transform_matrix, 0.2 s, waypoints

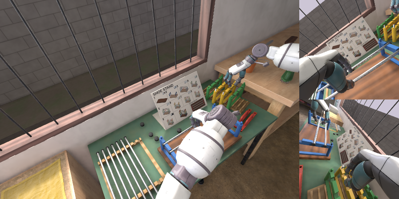R 707 -425 199, 0 1 -100, 57 82 1, 19, tips 22 38 153, 34 77 155, 9 78 155. L 571 12 185, 3 1 -100, -100 4 -3, 26, tips 21 -34 153, 34 -81 155, 9 -81 155. Base. Camera 211 444 918, 68 -30 -67, -51 -85 -13
right matrix: -0.818 0.575 -0.002 0.707 0.575 0.818 0.011 -0.425 0.008 0.007 -1.000 0.199; gripper: 0.019; thumb: 0.022 0.038 0.153; index: 0.034 0.077 0.155; middle: 0.009 0.078 0.155
left matrix: -0.035 -0.999 0.034 0.571 -0.999 0.035 0.011 0.012 -0.012 -0.034 -0.999 0.185; gripper: 0.026; thumb: 0.021 -0.034 0.153; index: 0.034 -0.081 0.155; middle: 0.009 -0.081 0.155
base: 0.000 0.000 0.000

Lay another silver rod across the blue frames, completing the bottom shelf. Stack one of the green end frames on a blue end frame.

right matrix: -0.619 0.786 0.013 0.756 0.786 0.619 0.015 -0.427 0.003 0.019 -1.000 0.194; gripper: 0.018; thumb: 0.022 0.039 0.153; index: 0.034 0.078 0.155
left matrix: -0.268 -0.963 0.032 0.592 -0.963 0.268 0.002 0.091 -0.010 -0.031 -0.999 0.221; gripper: 0.018; thumb: 0.021 -0.039 0.153; index: 0.034 -0.077 0.155; middle: 0.009 -0.078 0.154
base: 0.000 -0.001 0.000
